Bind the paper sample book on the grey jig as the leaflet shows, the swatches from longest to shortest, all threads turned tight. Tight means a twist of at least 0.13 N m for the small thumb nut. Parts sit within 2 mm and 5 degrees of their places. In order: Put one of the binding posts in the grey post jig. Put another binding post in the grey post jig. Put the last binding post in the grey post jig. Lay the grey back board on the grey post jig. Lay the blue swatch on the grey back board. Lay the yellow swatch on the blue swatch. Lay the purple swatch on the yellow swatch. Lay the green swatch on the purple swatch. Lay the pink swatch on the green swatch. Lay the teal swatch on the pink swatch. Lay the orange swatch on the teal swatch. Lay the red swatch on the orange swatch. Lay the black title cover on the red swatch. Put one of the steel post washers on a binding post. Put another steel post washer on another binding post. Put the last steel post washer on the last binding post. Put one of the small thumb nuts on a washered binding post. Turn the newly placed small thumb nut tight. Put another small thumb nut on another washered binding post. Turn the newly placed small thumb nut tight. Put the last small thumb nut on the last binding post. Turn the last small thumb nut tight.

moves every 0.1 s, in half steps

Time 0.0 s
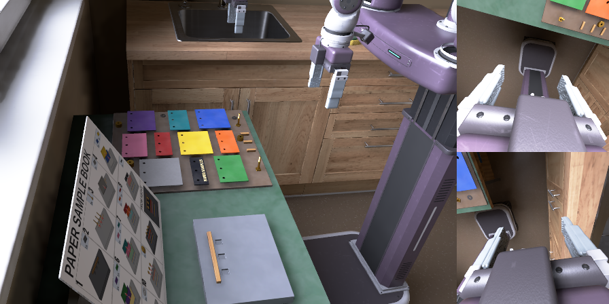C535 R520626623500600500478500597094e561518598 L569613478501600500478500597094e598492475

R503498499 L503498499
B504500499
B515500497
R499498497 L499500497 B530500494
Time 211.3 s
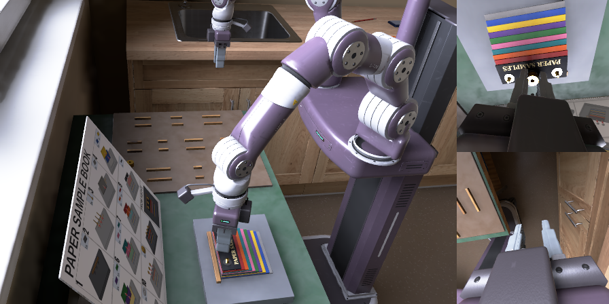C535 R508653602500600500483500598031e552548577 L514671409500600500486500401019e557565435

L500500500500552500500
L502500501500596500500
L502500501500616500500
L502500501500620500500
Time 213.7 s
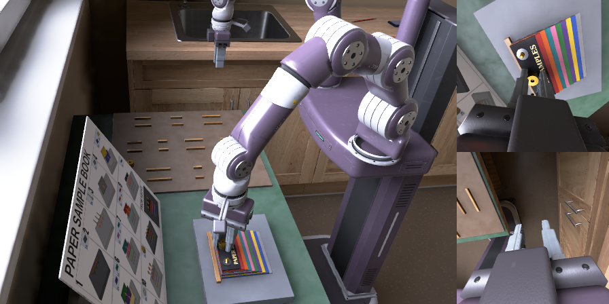C535 R508653602500600500483500598031e552548577 L514671409500600500588500452019e556565435

L503500499500572500500
L503500499500526500500
hold
hold
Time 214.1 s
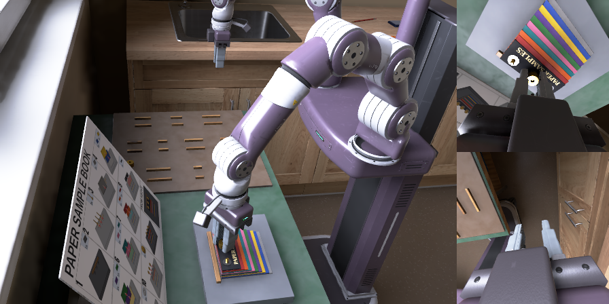C535 R508653602500600500483500598031e552548577 L514671409500600500568500427019e557565435

L502500501500500500510
L503500499500500500507
hold
L500498500
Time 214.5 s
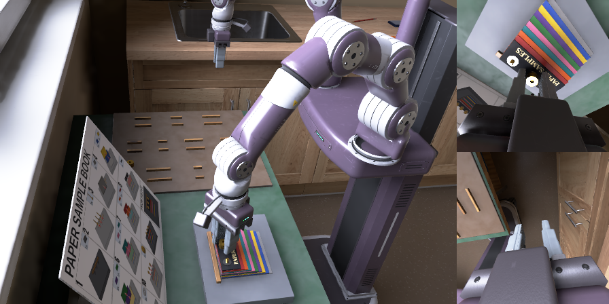C535 R508653602500600500483500598031e552548577 L514672409500600500568500427026e557565435

L500498500500472500500
L500498500500426500500
L501498498500392500500
L503498499500382500500
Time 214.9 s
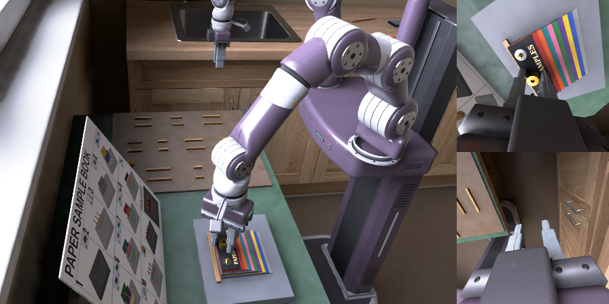C535 R508653602500600500483500598031e552548577 L514672409500600500594500466026e556565435

L502498501500380500500
L502498501500378500500
L500498500499380502500
L501500498499380502500
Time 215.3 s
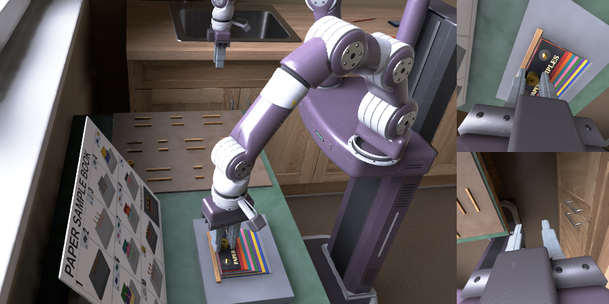C535 R508653602500600500483500598031e552548577 L514671409500600500586500552026e556565435

L503500499502380501500
L503498499502378501500
L502498501500378500500
L502498501500380500500
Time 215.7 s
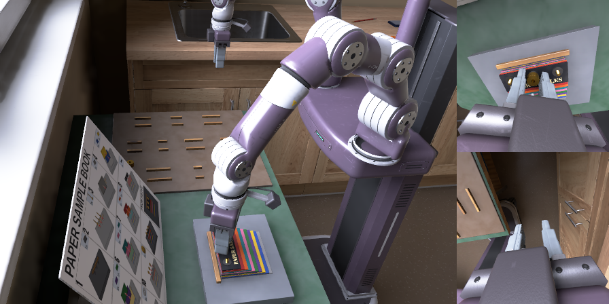C535 R508653602500600500483500598031e552548577 L514672409500600500512500599026e556565435

L502498501502382501500
L502498501501382503500
L503498499500380500500
L503498499500380500500
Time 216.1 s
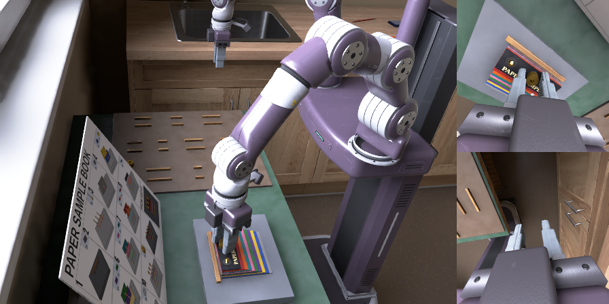C535 R508653602500600500483500598031e552548577 L514671409500600500430501572026e556565435

L500500500501380503500
L502500501501380503500
L502498501502380501500
L502498501500380500500
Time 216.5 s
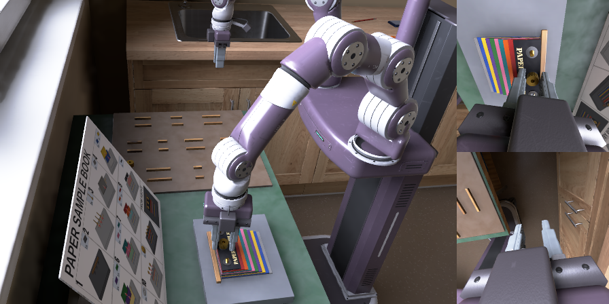C535 R508653602500600500483500598031e552548577 L514672409500600500400500491026e556565435

L501498498500378500500
L503498499499380502500
L502498501501380503500
L502498501501380503500
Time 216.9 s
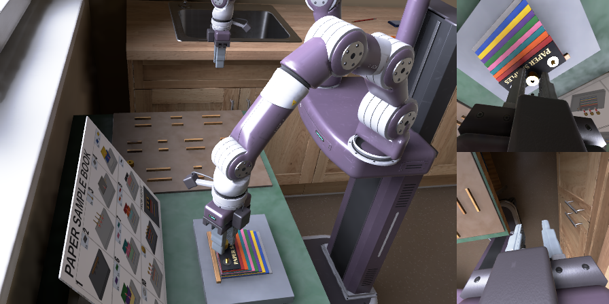C535 R508653602500600500483500598031e552548577 L514672409500600500446500416026e556565435

L501498498500408500474
L502498501500454500500
hold
hold
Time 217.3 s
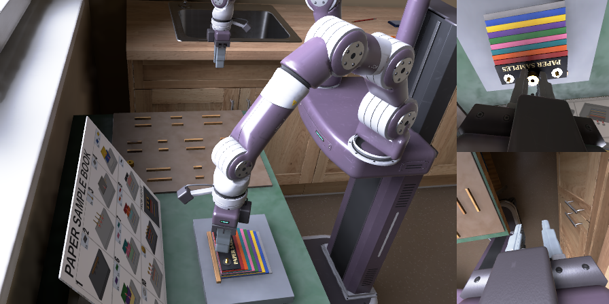C535 R508653602500600500483500598031e552548577 L514671409500600500486500401019e556565435

L502500501500528500500
L502500501500576500500
L503500499500608500500
L503500499501618498500
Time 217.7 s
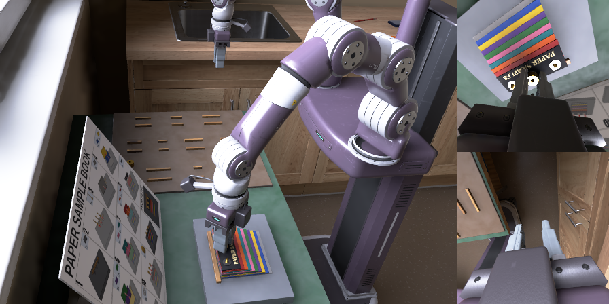C535 R508653602500600500483500598031e552548577 L514672409500600500442499419019e556565435

L503500499499620497500
L502500501498620499500
L503500499500620500500
L501500498501620498500
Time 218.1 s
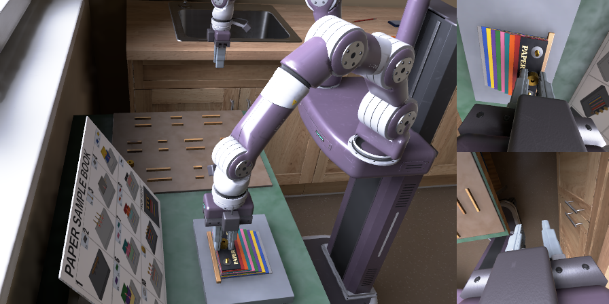C535 R508653602500600500483500598031e552548577 L514672409500600500400500495019e556565435

L501500498499620497500
L502500501498620499500
L503500499500620500500
L503500499500620500500
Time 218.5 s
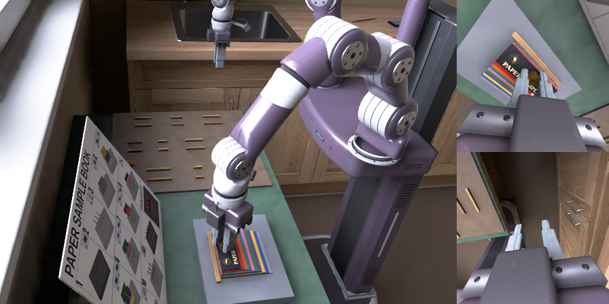C535 R508653602500600500483500598031e552548577 L514672409500600500433500574019e556565435

L503500499498622499500
L503500499498620499500
L501500498498620499500
L501500498498620499500
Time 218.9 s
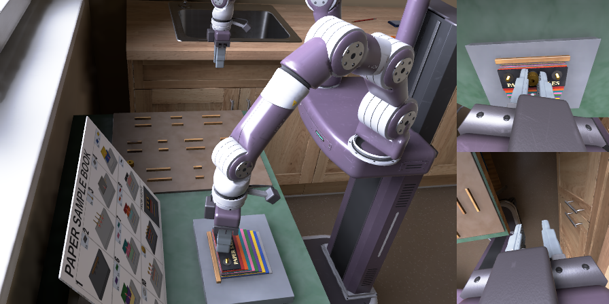C535 R508653602500600500483500598031e552548577 L514672409500600500517500599019e556565434

L501500498498620499500
L501500498498620499500
L501500498498622499500
L501500498499620502500
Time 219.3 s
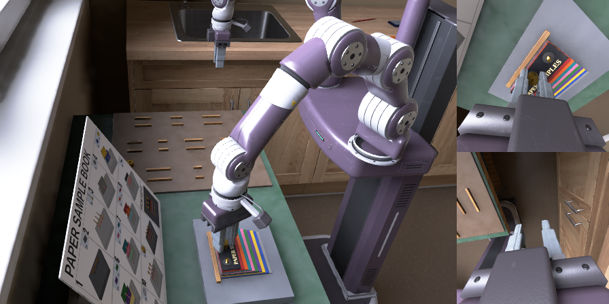C535 R508653602500600500483500598031e552548577 L514672409501600500588499548019e556565434

L501500498499620502500
L500500500497620501500
L500500500498620499500
L500500500500620500500
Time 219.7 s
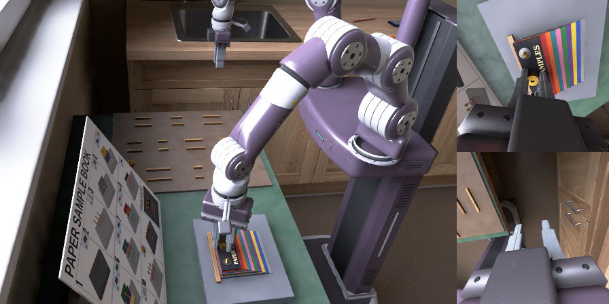C535 R508653602500600500483500598031e552548577 L514672409501600500592499461019e556565435

L503500499500592500500
L503500499499546502500
hold
hold
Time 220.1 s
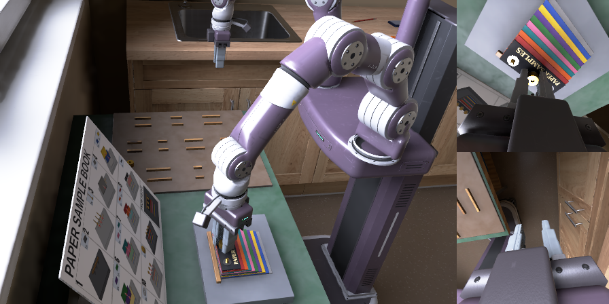C535 R508653602500600500483500598031e552548577 L514672409500600500568499427019e556565435

hold
L500500500500500500510
L500500500500500500508
hold
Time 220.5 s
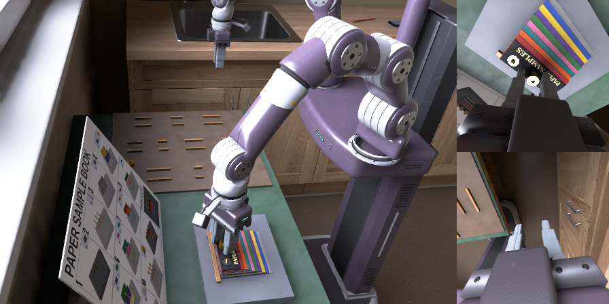C535 R508653602500600500483500598031e552548577 L514672409500600500568499427027e556565435

L503498499
L503498499500472500500
L503498499500426500500
L502498501501392503500
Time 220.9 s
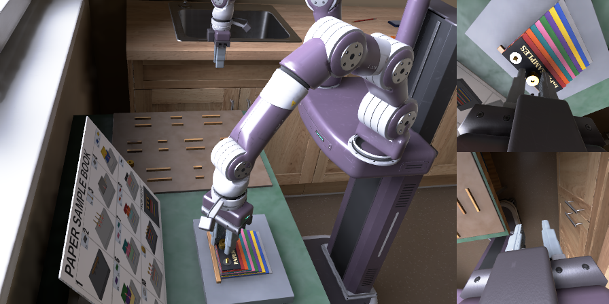C535 R508653602500600500483500598031e552548577 L514672409501600500584499446027e556565434

L502498501501380503500
L502498501500380500500
L502498501500380500500
L500498500500380500500
